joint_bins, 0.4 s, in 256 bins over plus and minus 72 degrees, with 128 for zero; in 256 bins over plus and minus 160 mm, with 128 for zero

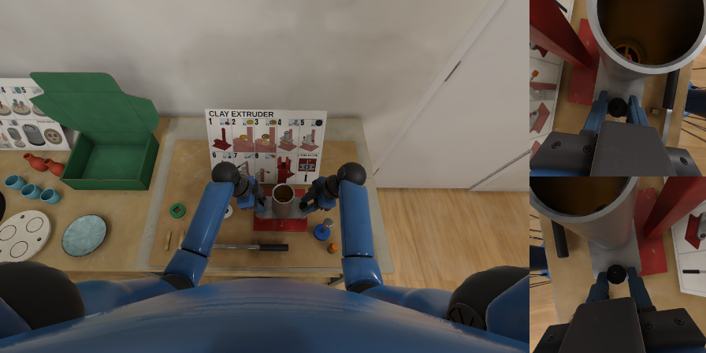R joints 3 0 95 25 -96 -90, 432 -141 123, -1 42 -91, 100 0 -1, 32. L joints -16 2 93 24 -88 -73, 432 14 124, 0 -42 -91, -100 0 0, 32. Torso joints 833. Base. Camera 93 -3 940, 48 1 -88, 1 -100 0

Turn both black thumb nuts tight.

125 125 131 128 129 131 86 130 124 133 128 126 126 86 128 129 129 128
